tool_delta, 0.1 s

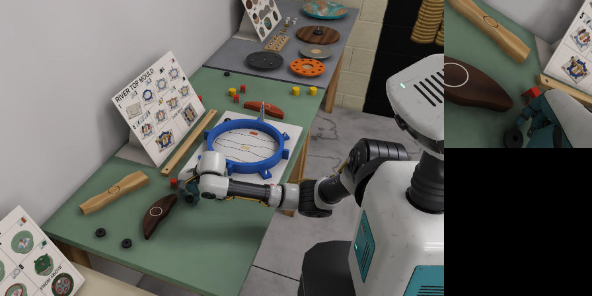R -116 954 957, 1 100 0, -70 1 72, 26, tips 15 18 124, 15 76 125, 6 44 75, -10 40 66, -22 39 60. Base. Camera 970, 0 61 79, 100 1 0

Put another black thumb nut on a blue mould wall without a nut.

R500500500500500500492t500505500i500495500m500500500r500500500l500500500 B500500500
